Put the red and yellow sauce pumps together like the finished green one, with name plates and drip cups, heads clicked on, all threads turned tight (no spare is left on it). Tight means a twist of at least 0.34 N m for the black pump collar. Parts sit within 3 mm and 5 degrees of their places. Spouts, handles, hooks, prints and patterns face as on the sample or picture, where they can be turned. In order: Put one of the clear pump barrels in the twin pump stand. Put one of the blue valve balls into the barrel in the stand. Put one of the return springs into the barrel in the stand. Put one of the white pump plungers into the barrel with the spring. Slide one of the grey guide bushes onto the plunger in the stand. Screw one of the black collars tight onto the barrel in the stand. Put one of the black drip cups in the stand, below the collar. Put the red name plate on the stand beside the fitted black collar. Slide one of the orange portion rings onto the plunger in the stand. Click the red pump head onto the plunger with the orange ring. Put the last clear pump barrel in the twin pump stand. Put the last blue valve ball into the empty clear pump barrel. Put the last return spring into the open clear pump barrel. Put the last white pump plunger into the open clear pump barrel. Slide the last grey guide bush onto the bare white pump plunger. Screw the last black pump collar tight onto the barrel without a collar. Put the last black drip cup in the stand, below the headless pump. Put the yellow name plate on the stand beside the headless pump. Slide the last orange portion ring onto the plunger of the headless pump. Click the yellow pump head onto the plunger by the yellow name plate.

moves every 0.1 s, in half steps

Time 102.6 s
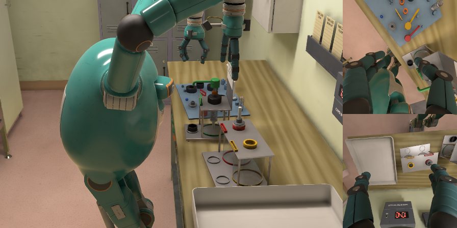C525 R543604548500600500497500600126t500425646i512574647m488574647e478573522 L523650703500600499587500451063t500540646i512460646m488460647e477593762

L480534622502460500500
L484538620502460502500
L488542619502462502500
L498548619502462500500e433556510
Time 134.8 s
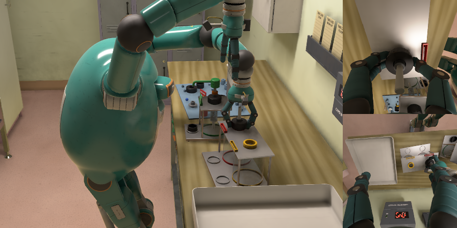C525 R543604548500600500497500600126t500425646i512574647m488574647e478573522 L560677601500600500401500511045t500532645i512470646m488469646e539617673

L500498506500606500500
L500498506500606500500
L502498506500602498500
L502498504500580498500
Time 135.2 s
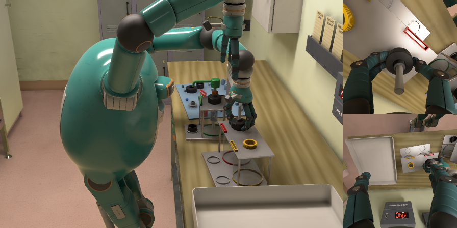C525 R543604548500600500497500600126t500425646i512574647m488574647e478573522 L560677601500600500430500572045t500532645i512470646m488469646e540619673

L502498504500554500500t500474492i500518495m500519495
L502498504500528500500t500491498i500506499m500507499
L502498504500510500500t500501500i500499500m500499500
Lt500502500i500498500m500498500
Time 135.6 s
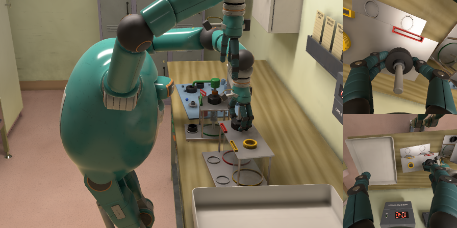C525 R543604548500600500497500600126t500425646i512574647m488574647e478573522 L560677602500600499459501591047t500532645i512468647m488467647e540619674

Lt500503500i500498500m500498500
Lt500504500i500497500m500497500
Lt500508500i500493500m500493500
Lt500506500i500492499m500495500
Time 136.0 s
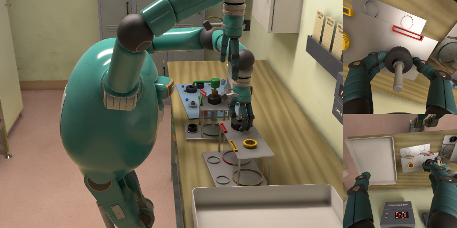C525 R543604548500600500497500600126t500425646i512574647m488574647e478573522 L560677602500600500459500591056t500537645i512464647m488464647e540619674

Li500495500
Li500498500
L500500500500496500500
L500500500500482500500i500501500
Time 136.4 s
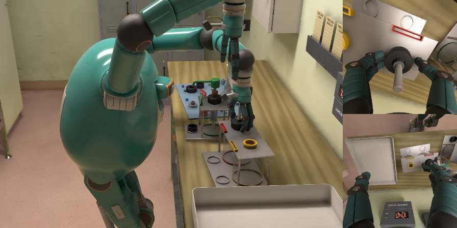C525 R543604548500600500497500600126t500425646i512574647m488574647e478573522 L560677602500600500458500591064t500541645i512459647m488461647e540619674

L500500500500462500500
L500500500500434502500e498488496
L500498498500410502500
L500498498500398500500
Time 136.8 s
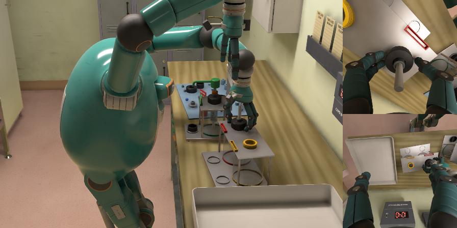C525 R543604548500600500497500600126t500425646i512574647m488574647e478573522 L560676602500600500422500563063t500541645i512460647m488461647e539617673

L498502500500396502500
L500500502500398502500
L500500500500396500500
L500500500500396500500
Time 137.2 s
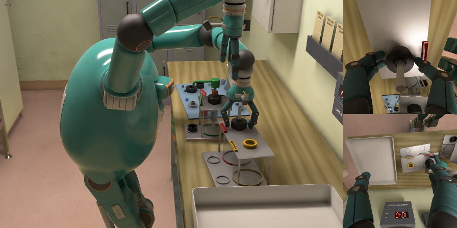C525 R543604548500600500497500600126t500425646i512574647m488574647e478573522 L560677602500600500400500500063t500541645i512460647m488461647e539616674

L500498500500398502500
L500498500500396502500
L500500500500396502500
L500502500500396500500
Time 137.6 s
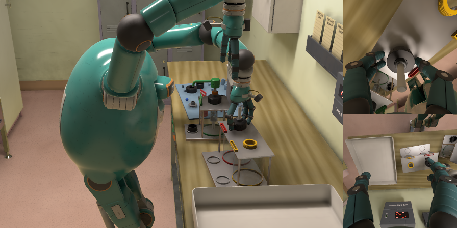C525 R543604548500600500497500600126t500425646i512574647m488574647e478573522 L560677602500600500436500423063t500541645i512460647m488461647e539614673

L500500498500398500500
L500500500500398502500
L500500500500396502500
L500500500500396500500
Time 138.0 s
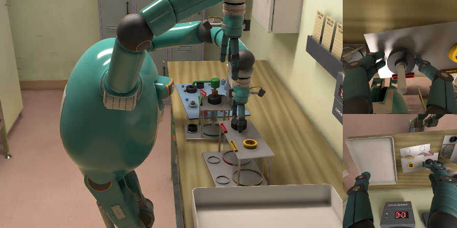C525 R543604548500600500497500600126t500425646i512574647m488574647e478573522 L560677602500600500508500400063t500541645i512460647m488461647e538612673

L500500500500398500500e494480497
L498500500500398502500
L500498500500396502500
L500500500500396502500
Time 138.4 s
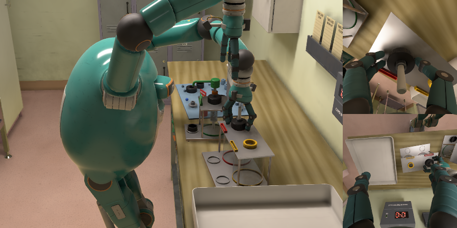C525 R543604548500600500497500600126t500425646i512574647m488574647e478573522 L560677602500600500575500434063t500541645i512460647m488461647e537608672

L500500500500398500500
L500500500500398500500
L500500500500396502500
L500500500500396502500
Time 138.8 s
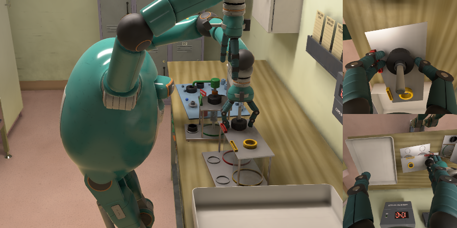C525 R543604548500600500497500600126t500425646i512574647m488574647e478573522 L560677602500600500600500505063t500541645i512460647m488461647e536605671

L500500500500398502500
L500500500500398500500
L500500498500400500500t500496500i500504500m500504500
L498500500500418502500t500495500i500505500m500505500
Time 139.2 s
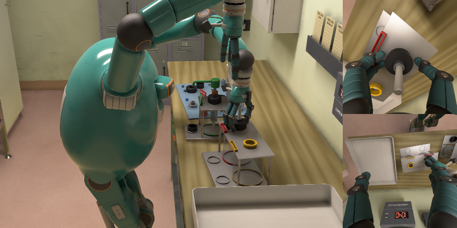C525 R543604548500600500497500600126t500425646i512574647m488574647e478573522 L560677602500600500575500566063t500541645i512460647m488461647e534602670

L500500500500440502500i500505500m500505500
L500500500500468500500t500495500i500505500m500505500e496488494
Lt500495500i500505500m500505500
L500500500500498500500t500495500i500505500m500505500
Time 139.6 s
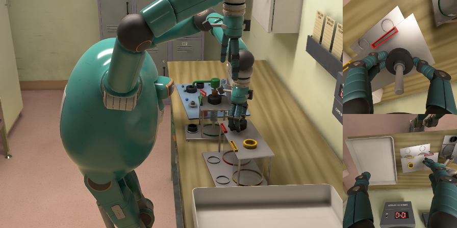C525 R543605548500600500497500600126t500425646i512574647m488574647e478573522 L560677602500600500546500589051t500534645i512466647m488466647e533600669

Lt500499500i500505500m500501500
Lt500501500i500505500
Lt500488497i500508498m500510498
Lt500475493i500517495m500520495
Lt500466487i500524492m500527492
L500500502500504500500t500468488
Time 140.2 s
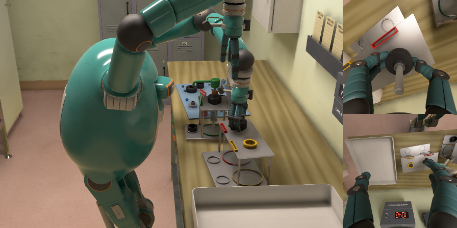C525 R543604548500600500497500600126t500425646i512574647m488574647e478573522 L560677602500600500545500589046t500532645i512470646m488468647e533600669

L500498500500522500500t500468487i500525492m500527492
L500498500500546500500t500468488
L500498500500572498500
L500498500500592498500
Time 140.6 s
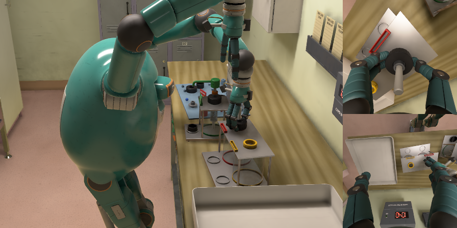C525 R543604548500600500497500600126t500425646i512574647m488574647e478573522 L560677602500600500572500570045t500531645i512470646m488468647e534601670

L500498500500602500500
L498498500500604500500
L498498500500602498500
L498498500500602498500
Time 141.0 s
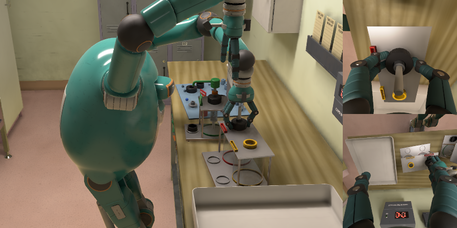C525 R543604548500600500497500600126t500425646i512574647m488574647e478573522 L561677602500600500600500501045t500531645i512470646m488468647e536606671

L498498500500604498500
L496498500500604498500
L496498500500604498500
L496498502500604498500
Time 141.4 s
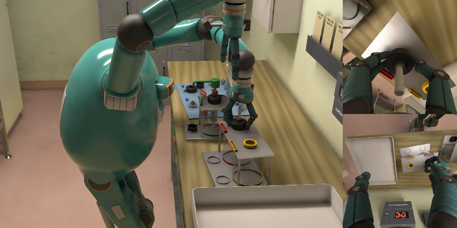C525 R543604548500600500497500600126t500425646i512574647m488574647e478573522 L561677602500600500572500431045t500532645i512471646m488469647e537609672

L496498502500604498500
L496498502500604498500
L496498502500604498500
L496498502500604500500
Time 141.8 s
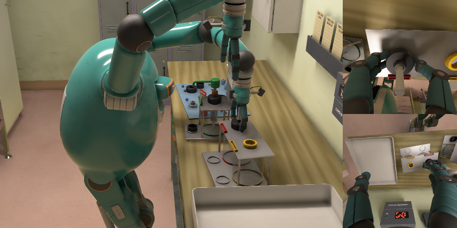C525 R543604548500600500497500600126t500425646i512574647m488574647e478573522 L561677601500600500503500400045t500532645i512471646m488469646e538612673

L496498504500604500500
L496498504500604498500e500504504
L496498504500604498500
L497498506500604500500
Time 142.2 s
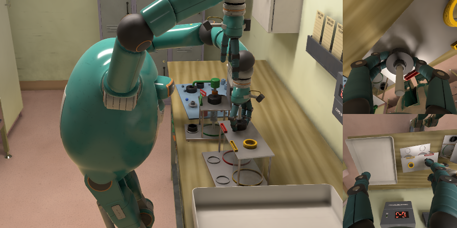C525 R543604547500600500497500600126t500425646i512574647m488574647e477573522 L561677601501600500432500426045t500532645i512471646m488469646e538614673

L499498506500602500500
L499498506500602498500
L498500502500500500500
hold
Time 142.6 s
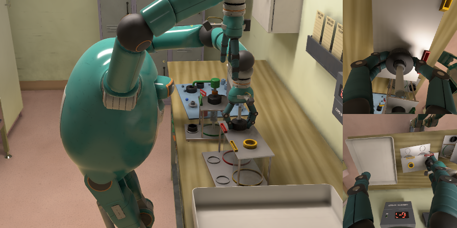C525 R543604548500600500497500600126t500425646i512574647m488574647e478573522 L560677601500600500407500464045t500532645i512471646m488469646e539616673

hold
hold
hold
hold
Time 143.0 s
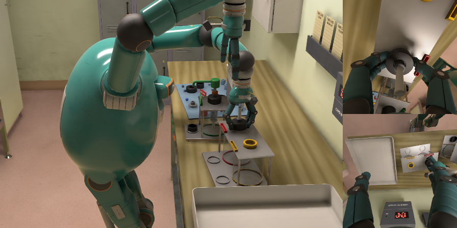C525 R543604548500600500497500600126t500425646i512574647m488574647e478573522 L560677601500600500409500458045t500532645i512471646m488469646e539616673

L500500504500492500500
L500500502500488500500t500474491i500518495m500520495
Lt500491498i500506499m500507499
L500500504500492502500t500501500i500499500m500499500
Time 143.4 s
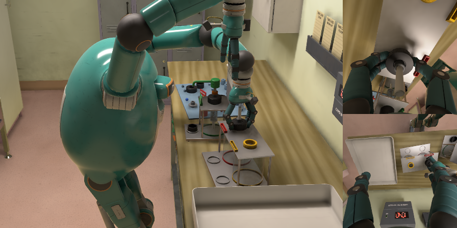C525 R543604548500600500497500600126t500425646i512574647m488574647e478573522 L561677601501600500410500456046t500533645i512470646m488468647e539616673

Lt500502500i500498500m500498500
L498500502t500503500i500497500m500497500
Lt500503500i500496500m500496500
Lt500506500i500492500m500493500
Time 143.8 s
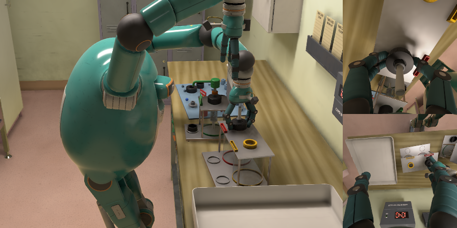C525 R543604548500600500497500600126t500425646i512574647m488574647e478573522 L560677601500600500411500454053t500536645i512466646m488465646e539616673

R500500500 L500500500t500504500i500492500
Li500495500m500495500
Li500499500m500497500
Lm500498500
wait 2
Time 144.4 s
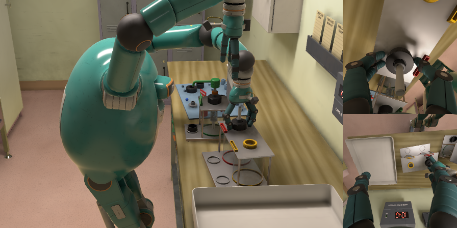C525 R543604548500600500497500600126t500425646i512574647m488574647e478573522 L560677601500600500412500453062t500539645i512461646m488459646e539616673

L500480500m500501500
L500456500
L500430500m500502500
L498414502
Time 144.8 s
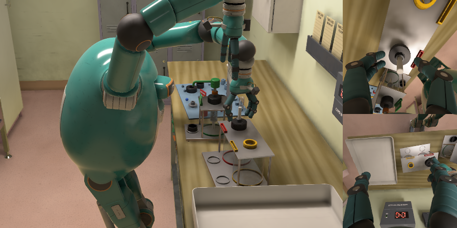C525 R543604548500600500497500600126t500425646i512574647m488574647e478573522 L560666601500600500412500453062t500539645i512461646m488460646e538611673

L498418502500498500500
L492432505500496500500t500496500i500504500m500504500
L474446520502490502500t500495500i500505500m500505500
L451456540504482502500t500495500i500505500m500505500
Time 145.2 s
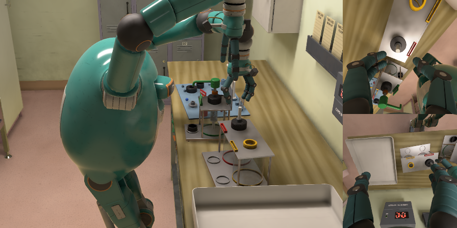C525 R543605548500600500497500600126t500425646i512574647m488574647e478573522 L556652604499600501414500448055t500536645i512464646m488464646e536603674

L431460560504474504500t500499500i500501500m500501500
L420462577504470504500t500492499i500506499m500506499
L419466589506468505500t500498500i500502500m500503500e489462589
L422472597506468505500t500493499i500505500m500505500e484464594
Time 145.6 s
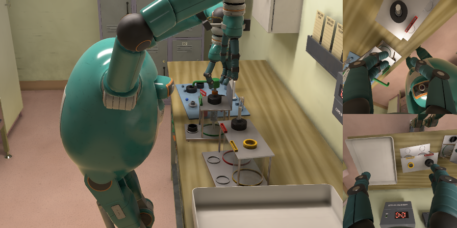C525 R543604548500600500497500600126t500425646i512574647m488574647e478573522 L540644621497600503428500430046t500531645i512468646m488468646e535595691

L435482606504468506500t500502501i500500501m500500501e480476602
L447490615505468508500e477490610
L464500621505468508500e469498615
L480510626505468508500e462508618
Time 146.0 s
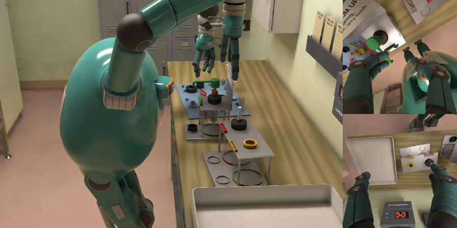C525 R543604548500600500497500600126t500425646i512574647m488574647e478573522 L529643646493600505447500415047t500533646i512468647m488468647e529592714

L494516627505466508500e454516618
L504522626505466508500e445524617
L508528626503468508500e439530607
L510530624503468508500e428530602
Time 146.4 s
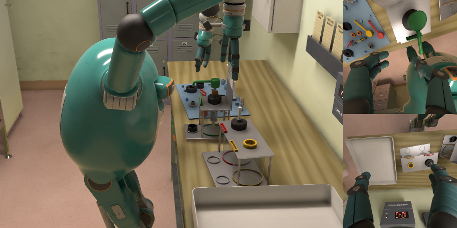C525 R543604548500600500497500600126t500425646i512574647m488574647e478573522 L529648674486599503469499405048t500533646i512468647m488468647e517596740

L510534624503468508500e421528591
L506534622502470506500
L502538622502468506500
L502540620502468506500
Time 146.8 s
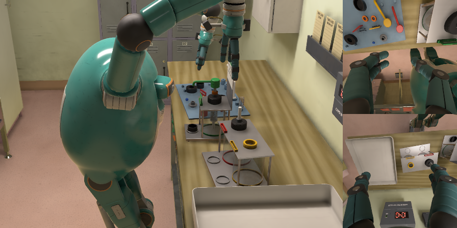C525 R543604548500600500497500600126t500425646i512574647m488574647e478573522 L530655701481598500493499400048t500533646i512468647m488468647e499603758

L502544618502468506500
L502548618500468506500
L504552616500468506500
L506554616500468506500
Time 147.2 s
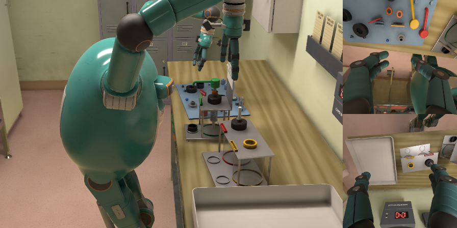C525 R543604548500600500497500600126t500425646i512574647m488574647e478573522 L530665723477597496515499401048t500533646i512468647m488468647e481607767

L507558614500470506500
L509560614500470504500
L511564611498468504500
L513564609499468506500
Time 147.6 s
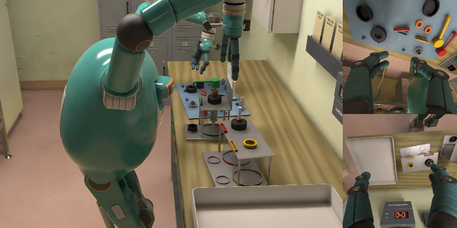C525 R543604548500600500497500600126t500425646i512574647m488574647e478573522 L532678748474596488538499407048t500533646i512468647m488468647e475610769

L517566609499468506500
L519568605498468504500e528518502
L516564593498472502500
L514554577500478502500
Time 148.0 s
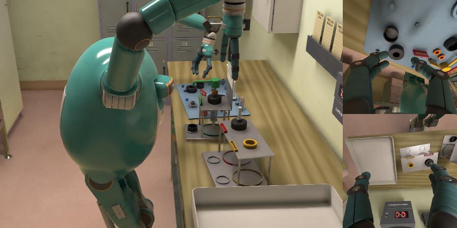C525 R543604548500600500497500600126t500425646i512574647m488574647e477572522 L535693772474594479560499420048t500533646i512468647m488468647e480614769

L508544553500484502500
L509528531500488500500
L505516516500494500500
L502508506
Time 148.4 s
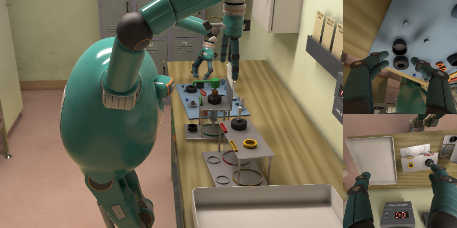C525 R543604548500600500497500600126t500425646i512574647m488574647e477572522 L536699779475594477566499425048t500533646i512468647m488468647e485619768

hold
L500500500
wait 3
L500512500500498502500
L502526498
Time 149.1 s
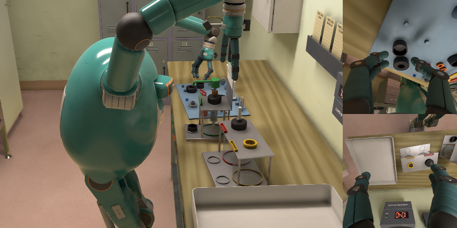C525 R543604548500600500497500600126t500425646i512574647m488574647e477572522 L536700779474594477566500425048t500533646i512468647m488468647e485620768

L502534498
L500534500t500495500i500505500m500505500
L500528500t500494500i500506500
L500518500m500506500
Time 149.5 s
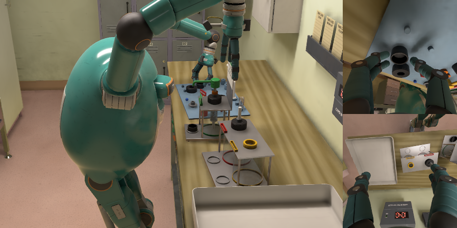C525 R543604548500600500497500600126t500425646i512574647m488574647e477572522 L536707779474594477566500425042t500530646i512471647m488471647e487623768

L500508500t500494500i500506500m500506500
Lt500494500i500506500m500506500
Lt500499500i500501500m500506500
Lt500497499i500502499m500502499
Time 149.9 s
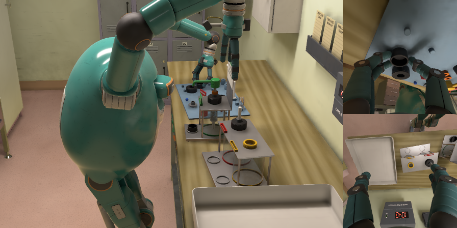C525 R543604548500600500497500600126t500425646i512574647m488574647e477572522 L536708779474594477566500425034t500526646i512474647m488476647e487623768

Lt500494498i500505499m500503499
Lt500491497i500506498m500504498
Lm500505498
hold
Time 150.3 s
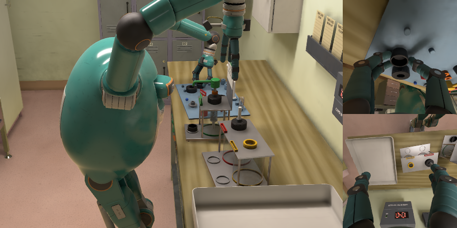C525 R543604548500600500497500600126t500425646i512574647m488574647e477572522 L536708779474594477566500425033t500525645i512475647m488476647e487623768

L500496502i500506498
L500480502
L500458498500502500500
L497430482500518500500
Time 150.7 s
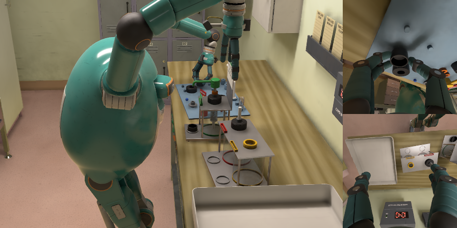C525 R543604548500600500497500600126t500425646i512574647m488574647e477572522 L536704779474594478566500425033t500525645i512475646m488476646e486621768

L495410464500536500500
L491404441498548500500
L487408417498554500500
L488416403498556498500
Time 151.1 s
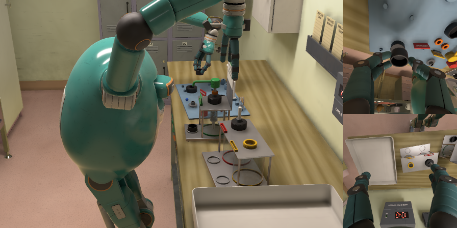C525 R543604548500600500497500600126t500425646i512574647m488574647e477572523 L534684766469594486538499407033t500525645i512475646m488476646e480613768

L487422397496554498500
L489430391494554499500
Re500502500 L491436386494554499500e517480491
L492440384494554499500
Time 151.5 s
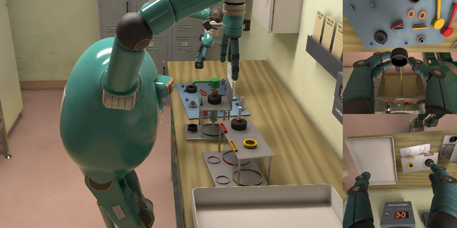C525 R543604548500600500497500600126t500425646i512574647m488574647e477572523 L532668743467594497497496400033t500525645i512475646m488476646e480608767

L494442382494554499500
L496446380494554497500
L498450380494554495500
L500454378496554494500e577480458
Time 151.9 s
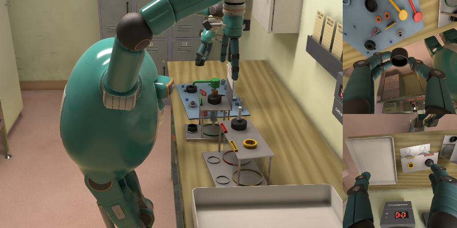C525 R543604548500600500497500600126t500425646i512574647m488574647e477572523 L532656718471596507457493410033t500525645i512475646m488476646e492606762

L500458376496554494500e582476447
L498462376496554494500e585476435
L494466374496554494500e582472425
L490472374498554494500e581472413
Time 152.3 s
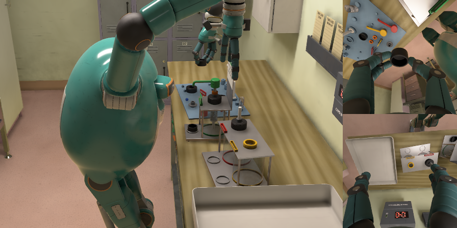C525 R543604548500600500497500600126t500425646i512574647m488574647e477572523 L532648691481597515424495435033t500525645i512475646m488476646e510600748

L487474373500554494500e570456400
L485476373500552494500e559452389
L481480373501552494500e552460381
L477484373501554494500e542464374
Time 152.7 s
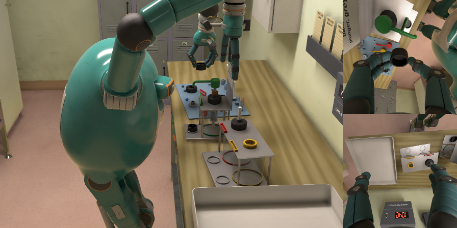C525 R543604548500600500497500600126t500425646i512574647m488574647e477572523 L529642663493597522404499471033t500525645i512475646m488476646e524591724

L475492374501554494500e525460371
L473498372504554496500e517468366
L473502372504554496500e509480363
L475512374504554496500
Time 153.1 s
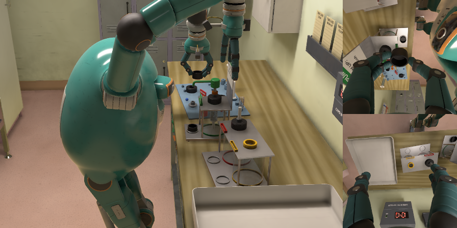C525 R543604548500600500497500600126t500425646i512574647m488574647e477572523 L524642635506597525401503511033t500525645i512475646m488476646e529584695

L478522377504554496500
L484540381506554498500
L495558388506556498500
L508580407504556498500e495544412
